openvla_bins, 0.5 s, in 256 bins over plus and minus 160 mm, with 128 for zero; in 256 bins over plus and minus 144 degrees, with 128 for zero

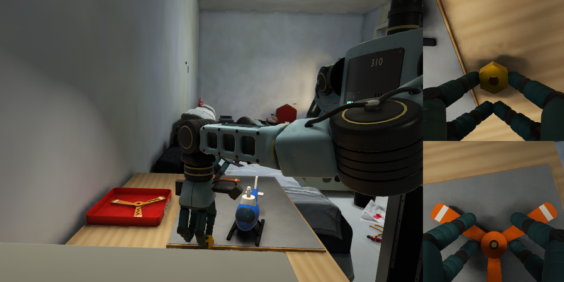R 7 127 1009, -56 79 24, 19 -17 97, 37, tips 19 -27 131, 19 27 131, -19 27 131, -19 -27 131. L -30 207 558, -3 98 18, -26 16 -95, 26, tips 19 21 131, 19 -21 131, -19 -6 126, -19 6 126. Base. Camera 1114, 3 -98 -18

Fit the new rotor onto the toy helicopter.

129 129 129 128 128 128 21 128 135 126 128 118 125 128 118 125 128 138 125 128 128 128 128 128 128 25 128 128 128 128 128 128 128 128 128 128 128 128 128 128 128
